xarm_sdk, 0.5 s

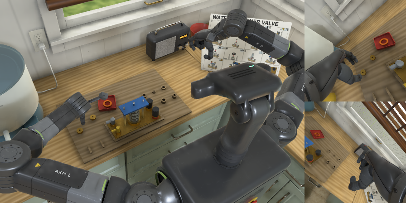R 458 -290 304, 0 0 -100, 98 21 0, 31, tips 16 15 107, 16 78 108, 6 44 74, -10 40 66, -21 39 60. L 528 229 113, 0 -1 -100, -100 -3 0, 42, tips 15 -19 125, 24 -75 125, 6 -75 125, -10 -40 66, -21 -39 60. Base. Camera -178 337 994, 55 -36 -75, -50 -87 5
right.set_servo_cartesian([458.3, -290.4, 303.8, 180.0, -0.3, 101.9])
right.set_gripper_position(276)
right.move_thumb(15.7, 14.9, 107.4)
right.move_index(15.9, 78.2, 107.6)
right.move_middle(6.0, 43.8, 74.2)
right.move_ring(-9.9, 40.3, 65.9)
right.move_little(-21.1, 39.3, 59.7)
left.set_servo_cartesian([528.1, 229.4, 112.6, 179.8, -0.4, -88.5])
left.set_gripper_position(369)
left.move_thumb(14.9, -18.5, 124.7)
left.move_index(23.6, -75.2, 125.5)
left.move_middle(6.3, -75.2, 125.2)
left.move_ring(-10.0, -40.4, 66.3)
left.move_little(-21.5, -38.8, 59.9)
base.move(0.0, 0.0, 0.0)

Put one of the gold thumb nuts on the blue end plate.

right.set_servo_cartesian([458.6, -290.6, 303.8, 180.0, -0.3, 101.9])
right.set_gripper_position(272)
right.move_thumb(15.5, 15.6, 107.4)
right.move_index(15.6, 77.6, 107.6)
right.move_middle(6.0, 43.8, 74.3)
right.move_ring(-9.9, 40.3, 65.4)
right.move_little(-20.8, 39.3, 59.8)
left.set_servo_cartesian([531.8, 240.7, 56.4, 180.1, -0.4, -88.3])
left.set_gripper_position(367)
left.move_thumb(15.0, -18.5, 124.7)
left.move_index(23.4, -75.5, 125.4)
left.move_middle(6.2, -74.8, 125.4)
left.move_ring(-10.1, -40.7, 66.3)
left.move_little(-21.0, -38.8, 60.3)
base.move(0.0, 0.1, 0.0)
